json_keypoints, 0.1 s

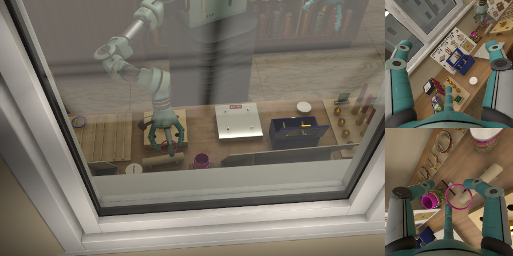R 618 -445 143, 49 -9 -86, -85 15 -50, 65, tips 0 -40 147, 36 20 147, -36 19 146. L 434 274 350, 60 -79 -7, -79 -59 -15, 142, tips 0 82 147, 71 -41 147, -71 -41 147. Base. Camera 1416 -694 1294, -57 24 -78, 41 91 -2
{"right": {"points": [558.8, -434.3, 246.8, 654.4, -451.1, 164.4, 581.9, -438.2, 121.6], "thumb": [0.0, -39.7, 146.6], "index": [36.4, 19.7, 146.8], "middle": [-35.6, 19.4, 146.3]}, "left": {"points": [361.7, 369.2, 358.7, 370.0, 226.1, 337.7, 498.5, 321.8, 362.4], "thumb": [0.0, 82.0, 146.6], "index": [71.1, -41.1, 146.5], "middle": [-71.1, -41.0, 146.5]}, "base": [0.0, 0.0, 0.000]}

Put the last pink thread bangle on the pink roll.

{"right": {"points": [598.4, -393.4, 252.7, 689.3, -405.5, 167.6, 629.2, -397.6, 131.6], "thumb": [0.0, -40.0, 146.6], "index": [28.2, 18.1, 145.8], "middle": [-28.1, 18.1, 144.9]}, "left": {"points": [361.8, 369.5, 358.5, 370.1, 226.5, 337.5, 498.5, 322.1, 362.4]}, "base": [-0.1, 0.1, 0.000]}
